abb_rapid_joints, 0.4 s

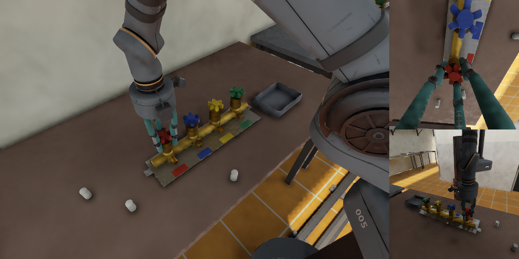R joints 40 -13 45 106 -9 35 -132, 511 -272 93, 0 0 -100, -100 -10 0, 39. Torso joints 816. Base. Camera 364 92 552, 10 -67 -74, -99 -9 -6
MoveAbsJ [40.0,-12.6,44.6,105.5,-8.7,34.8,-131.9], vmax, fine, tool0;
g_MoveTo 38.9;
Set_torso [815.7];
Set_base [0.0,0.0,0.0];

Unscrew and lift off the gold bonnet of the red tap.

MoveAbsJ [42.5,-16.2,44.8,104.9,-8.9,35.2,-153.1], vmax, fine, tool0;
g_MoveTo 0.1;
Set_base [-0.1,-0.1,0.0];
